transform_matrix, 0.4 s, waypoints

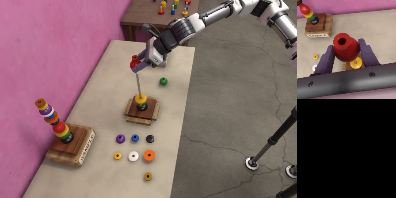R 875 -27 1056, 76 12 -64, 16 -99 0, 48. Base. Camera 665 562 1612, 18 -60 -78, -98 -20 -7
matrix: 0.636 0.156 0.756 0.875 0.098 -0.988 0.121 -0.027 0.765 -0.003 -0.644 1.056; gripper: 0.048
base: 0.000 0.000 0.000

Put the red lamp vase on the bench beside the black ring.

matrix: 0.618 0.266 0.740 0.790 0.170 -0.964 0.205 0.060 0.768 -0.001 -0.641 0.982; gripper: 0.039
